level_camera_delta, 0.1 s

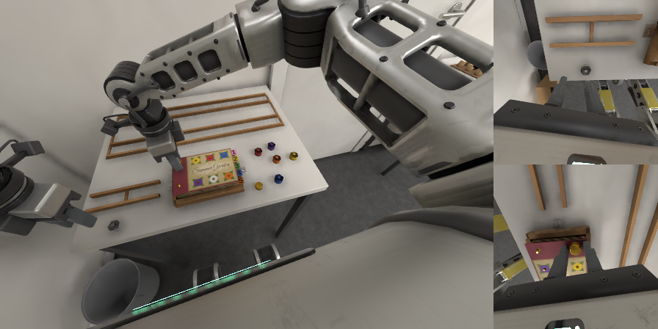R -190 359 264, 0 100 0, -39 0 92, 30. L -345 341 98, 0 100 0, 100 0 1, 34. Base. Head -17 55. Camera 1205, 0 82 57, 100 0 0

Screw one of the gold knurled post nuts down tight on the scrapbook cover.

R501501500500447500507
